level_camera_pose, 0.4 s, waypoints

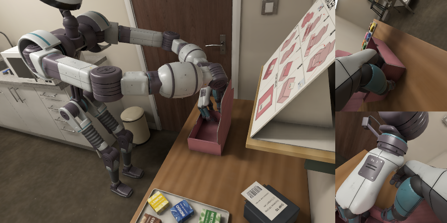R 185 645 914, 9 100 -4, 41 0 91, 77, tips 21 9 153, 30 106 155, 6 106 155. L 133 707 897, 41 90 -18, 52 -7 85, 3, tips 22 -56 151, 29 -80 153, 5 -77 153. Base. Camera 1576, -9 58 81, 99 16 0
R546661478509600496541500591077t500500500i500500500m500500500 L533677474541590482552493585003t500500500i500500500m500500500 B500500500

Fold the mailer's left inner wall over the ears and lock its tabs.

R546663478509600496541500591075t500502501 L533677474541590483552493585000t500474488i501516495m501515493
